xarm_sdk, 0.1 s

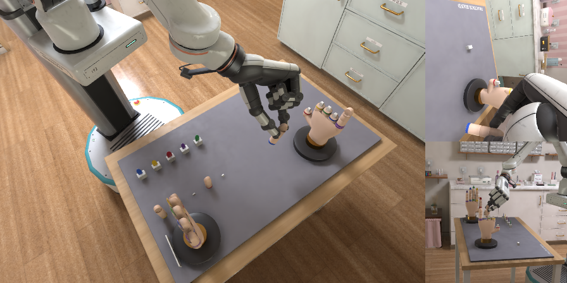R 782 74 904, 64 -24 -73, 16 97 -18, 4, tips 21 47 177, 22 82 178, 9 64 89, -14 61 79, -31 59 72. Base. Camera 885 -257 1373, -38 37 -85, 79 61 -8
arm.set_servo_cartesian([782.3, 73.8, 904.4, -166.5, 41.4, 179.5])
arm.set_gripper_position(27)
arm.move_thumb(21.0, 47.4, 176.8)
arm.move_index(22.5, 82.0, 178.2)
arm.move_middle(9.2, 64.0, 89.2)
arm.move_ring(-14.1, 60.9, 79.5)
arm.move_little(-31.1, 59.1, 72.4)
base.move(0.0, 0.0, 0.0)

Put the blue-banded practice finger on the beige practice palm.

arm.set_servo_cartesian([801.3, 102.0, 921.2, -164.4, 43.9, 172.3])
arm.set_gripper_position(0)
arm.move_thumb(23.2, 67.4, 170.7)
arm.move_index(25.1, 64.5, 171.9)
arm.move_middle(9.2, 63.9, 89.0)
arm.move_ring(-14.3, 61.3, 79.1)
arm.move_little(-30.4, 58.8, 72.3)
base.move(0.0, 0.1, 0.0)
